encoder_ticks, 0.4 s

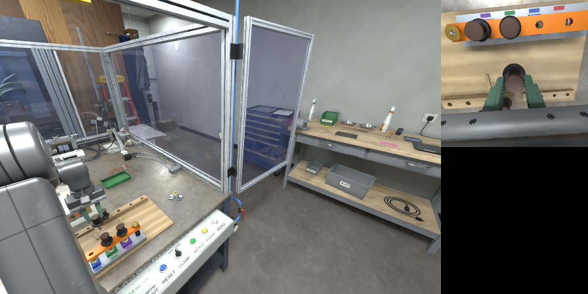R joints 3 37 76 0 67 -3, 591 -90 174, 0 0 -100, -1 100 0, 29. Torso joints 432. Base. Camera -106 -69 707, 61 -67 -42, -74 -67 0
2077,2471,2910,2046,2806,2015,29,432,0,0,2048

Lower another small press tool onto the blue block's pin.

2015,2384,3060,2048,2748,2077,19,432,0,0,2048
